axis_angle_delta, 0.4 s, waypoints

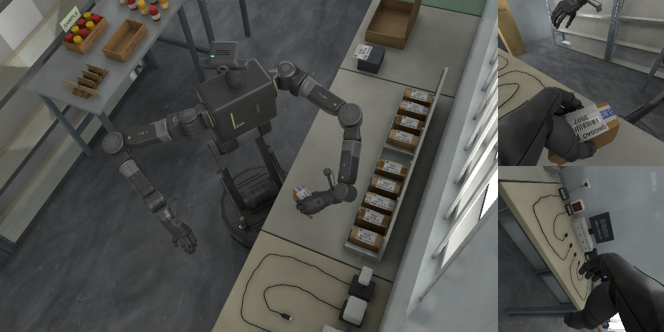R 373 -482 193, 48 -31 -82, 74 64 20, 69, tips 15 5 124, 21 89 125, 4 89 125, -12 90 121, -27 91 109. L 422 57 141, -57 -1 -82, -1 100 0, 52, tips 15 -11 125, 21 -78 126, 4 -78 126, -13 -77 122, -27 -85 109. Base. Camera 1161 -369 1888, -50 15 -86, 47 87 -12

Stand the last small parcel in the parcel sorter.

right position: 0.0 0.0 0.0; gripper: 6.9; thumb: 0.0 0.0 0.0; index: 0.0 0.0 0.0; middle: 0.0 -0.1 0.0; ring: 0.0 0.0 0.0; little: -0.1 0.0 0.0
left position: -0.3 8.4 1.6; rotation: 0.01 0.01 -1.00 26.3; gripper: 3.7; thumb: 0.1 -1.3 -0.1; index: 0.0 0.8 -0.1; middle: 0.0 0.3 -0.1; ring: 0.0 0.3 -0.1; little: 0.0 0.0 0.0
